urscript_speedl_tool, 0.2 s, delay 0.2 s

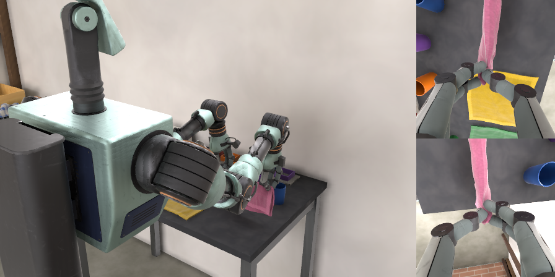R 198 691 1252, -1 99 16, 61 -13 78, 0, tips 0 -6 144, 12 5 148, -12 11 143. L 54 689 1363, 16 99 3, -61 12 -78, 0, tips 0 3 144, 12 -7 148, -12 -12 142. Base. Camera 844, 0 38 92, 100 1 0

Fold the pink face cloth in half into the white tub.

speedl(in_tool([0.009, 0.094, -0.060, -0.24, 0.05, -0.06]), a=5) # right
rq_move(255) # right
set_thumb([0.000, 0.000, 0.000]) # right
set_index([0.000, 0.000, 0.000]) # right
set_middle([0.000, 0.000, 0.000]) # right
speedl(in_tool([0.005, -0.087, -0.064, 0.26, 0.03, 0.01]), a=5) # left
rq_move(255) # left
set_thumb([0.000, 0.000, 0.000]) # left
set_index([0.000, 0.000, 0.000]) # left
set_middle([0.000, 0.000, 0.000]) # left
set_base([0.000, 0.000, 0.00])
